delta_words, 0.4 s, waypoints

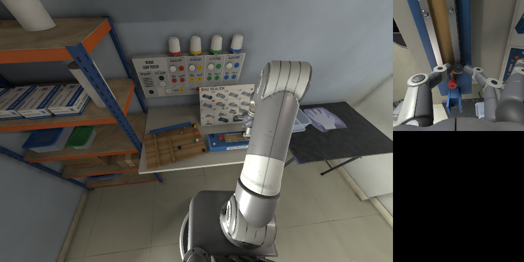R 334 738 571, 0 100 0, 5 0 100, 25, tips 0 -26 175, 30 124 158, 0 22 178, -30 120 161. Base. Camera 1683, 0 79 61, 100 0 0

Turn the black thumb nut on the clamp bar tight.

R right 0 tipaway 0 close 22t500525490i500493506m500462481r500497502
